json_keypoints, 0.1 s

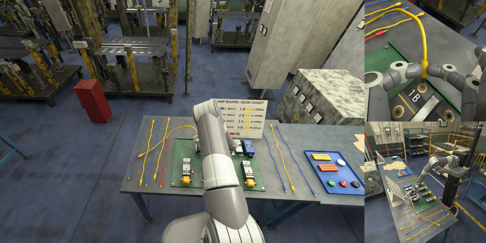R 729 -145 103, 80 37 -47, 46 -89 8, 5, tips 0 -16 159, 30 93 177, 0 12 161, -30 93 177. Base. Head -13 45. Camera 19 138 993, 69 -16 -71, -22 -97 0
{"arm": {"points": [632.4, -189.5, 158.7, 723.1, -134.2, 101.5, 734.4, -156.0, 103.6], "thumb": [0.0, -16.5, 158.5], "index": [30.3, 92.9, 177.3], "middle": [0.0, 11.5, 160.9], "ring": [-30.3, 92.9, 177.1]}, "base": [0.0, 0.0, 0.000], "head": [-0.225, 0.789]}

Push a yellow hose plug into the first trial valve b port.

{"arm": {"points": [626.7, -192.3, 152.6, 718.5, -139.0, 95.5, 727.6, -156.7, 97.2], "thumb": [0.0, -9.4, 154.5], "index": [30.3, 93.6, 177.0], "middle": [0.0, -2.5, 151.9], "ring": [-30.3, 94.4, 176.2]}}
